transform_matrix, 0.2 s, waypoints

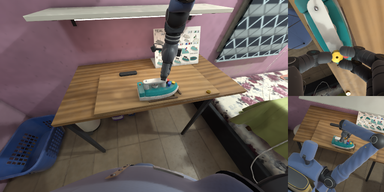R 578 -93 156, 3 1 -100, 97 -25 3, 13, tips 0 -19 158, 15 16 160, -15 16 160. Base. Head 3 48. Camera 133 0 479, 67 3 -74, 5 -100 0
matrix: 0.247 0.968 0.033 0.578 0.969 -0.248 0.007 -0.093 0.015 0.031 -0.999 0.156; gripper: 0.013; thumb: 0.000 -0.019 0.158; index: 0.015 0.016 0.160; middle: -0.015 0.016 0.160
base: 0.000 0.000 0.000
head: 0.046 0.837

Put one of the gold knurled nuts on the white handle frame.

matrix: 0.247 0.968 0.051 0.581 0.969 -0.247 -0.008 -0.093 0.004 0.051 -0.999 0.144; gripper: 0.000; thumb: 0.000 -0.015 0.157; index: 0.015 0.012 0.158; middle: -0.015 0.012 0.157
head: 0.045 0.836
